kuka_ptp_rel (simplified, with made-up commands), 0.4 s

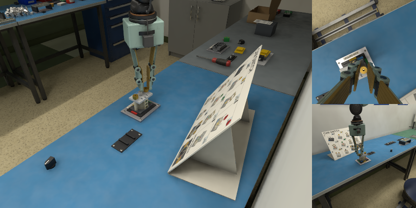R joints -33 39 90 0 51 -84, 728 457 103, -1 0 -100, 89 45 0, 20. Torso joints 46. Base. Camera 865 -277 553, -10 80 -59, 99 12 -1

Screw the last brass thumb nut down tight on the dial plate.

PTP_REL {A1 0.10, A2 0.24, A3 -0.52, A4 -0.17, A5 0.12, A6 35.60}
GRIP(14.9)
